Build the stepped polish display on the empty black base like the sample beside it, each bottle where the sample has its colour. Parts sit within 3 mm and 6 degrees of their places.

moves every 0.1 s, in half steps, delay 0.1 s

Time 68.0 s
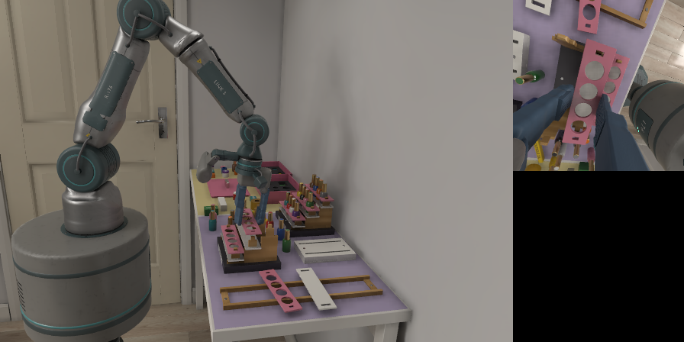C515 R490603498488599498403488479040e429473501

R498498500
hold
hold
R498500498
R496504498
R496506498
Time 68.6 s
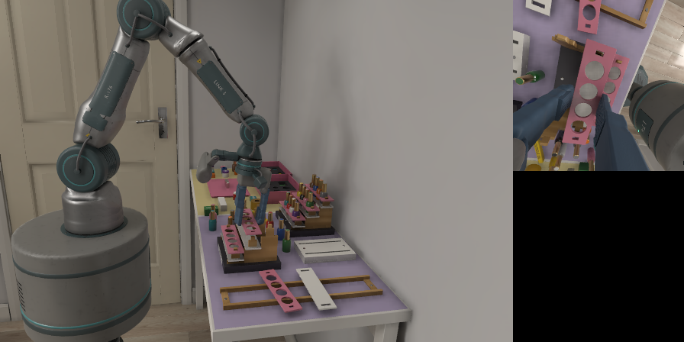C515 R490604498488599498403488479040e429473501

R496506500
R498506500
R498508500
R498512500
R496514500
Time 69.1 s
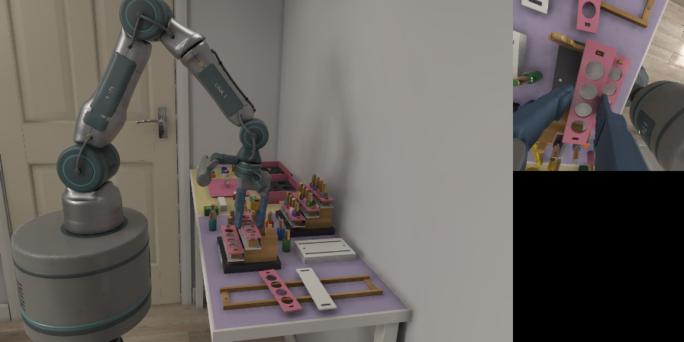C515 R489606498488599498403488479040e431473501

R498510500500500498500
R498502500
hold
hold
R498498500500500500510
R498498500500500500507
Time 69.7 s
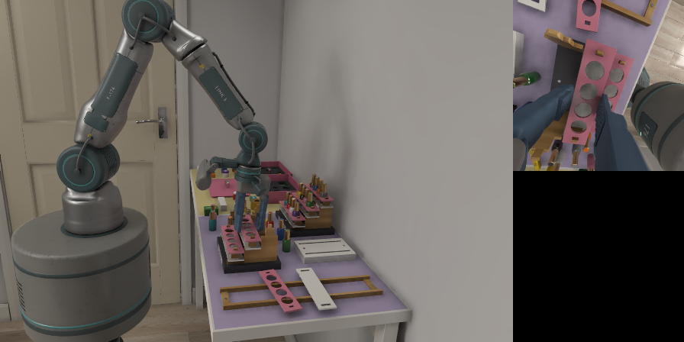C515 R489608498489599498403489479040e432474501

hold
hold
hold
hold
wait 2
R496480500
